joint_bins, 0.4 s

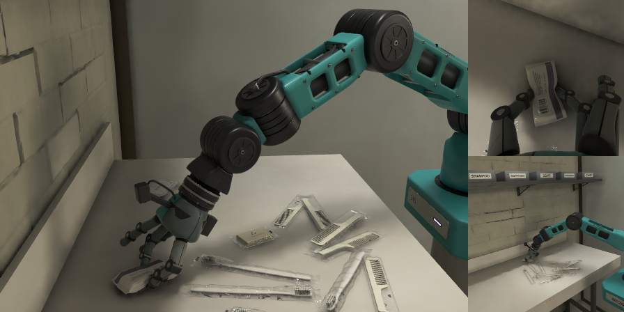R joints -26 60 64 4 20 88, 707 317 16, 55 20 -81, 42 -91 6, 26, tips 0 -23 121, 19 76 116, 0 18 122, -19 76 116. Camera 628 964 416, -7 -94 -32, -100 8 0

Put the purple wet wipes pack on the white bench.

128 128 128 128 128 128 123 128 112 132 128 132 126 128 144 132 128 132 125
